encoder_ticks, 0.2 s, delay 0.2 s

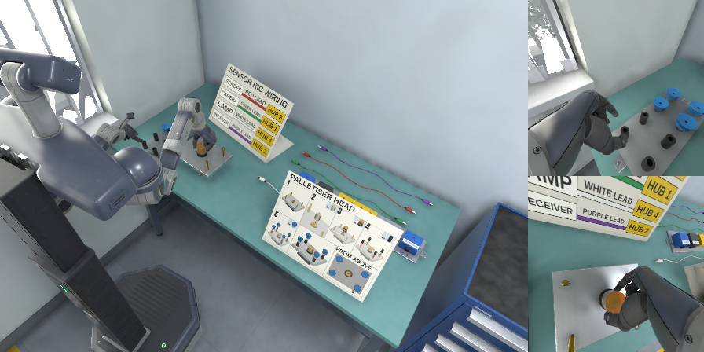R joints -33 47 21 65 -28 -101 61, 551 -37 101, -24 31 -92, 59 -71 -39, 27, tips 15 18 124, 15 74 125, 6 45 62, -10 43 56, -22 41 51. L joints -22 -7 19 113 -23 -65 80, 474 257 85, 49 -23 -84, -44 -90 -1, 23, tips 15 -20 124, 15 -74 126, 6 -44 74, -10 -40 66, -21 -39 60. Torso joints 661. Base. Camera -297 -754 1176, 59 29 -76, 48 -88 4
1669,2579,2283,2783,1724,893,2746,27,15,18,124,15,74,125,6,45,62,-10,43,56,-22,41,51,1803,1973,2268,3333,1786,1308,2957,23,15,-20,124,15,-74,126,6,-44,74,-10,-40,66,-21,-39,60,661,0,0,2048

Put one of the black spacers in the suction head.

1642,2614,2333,2737,1658,834,3061,11,17,39,120,17,54,121,6,44,63,-10,43,56,-21,40,52,1803,1972,2268,3334,1786,1307,2958,23,15,-20,124,15,-73,126,6,-43,73,-10,-41,66,-22,-39,59,661,0,0,2048
